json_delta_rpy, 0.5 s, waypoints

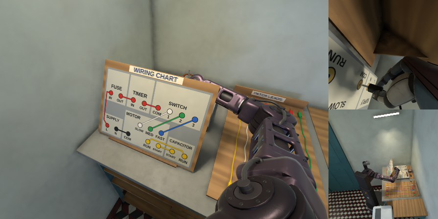R 566 -338 79, 80 -2 -60, 3 100 1, 1, tips 15 29 104, 15 48 106, 6 38 52, -9 36 47, -18 35 42. Base. Head -36 44. Camera 117 -51 517, 59 -42 -69, -58 -81 0

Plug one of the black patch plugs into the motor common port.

{"arm": {"position": {"x": 0.0, "y": 0.4, "z": -10.4}, "rotation": {"roll": 0.0, "pitch": 0.1, "yaw": 0.0}, "grip": 0.00, "thumb": {"thumb_x": 1.5, "thumb_y": 14.2, "thumb_z": -5.1}, "index": {"index_x": 0.6, "index_y": -14.2, "index_z": -5.5}, "middle": {"middle_x": 0.0, "middle_y": 0.0, "middle_z": -0.1}, "ring": {"ring_x": -0.1, "ring_y": 0.2, "ring_z": -0.3}, "little": {"little_x": 0.3, "little_y": 0.0, "little_z": 0.0}}, "base": {"forward": 0.0, "left": 0.2, "turn_left": 0.0}}
